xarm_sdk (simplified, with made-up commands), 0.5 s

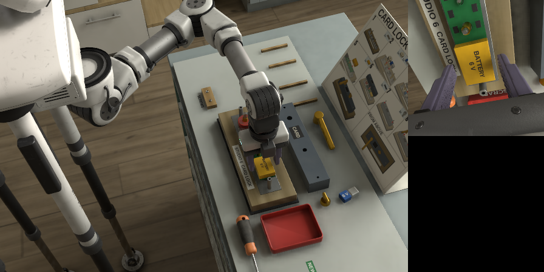R 608 -165 950, 0 1 -100, 100 -1 0, 56. Base. Camera 374 -911 2013, 8 64 -77, 97 -24 -10
arm.set_servo_cartesian([607.9, -165.2, 950.1, -180.0, -0.4, 89.7])
arm.set_gripper_position(432)
base.move(0.0, 0.0, 0.0)

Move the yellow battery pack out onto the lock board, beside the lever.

arm.set_servo_cartesian([607.6, -165.4, 938.1, -180.0, -0.3, 89.7])
base.move(-0.2, -0.1, 0.0)
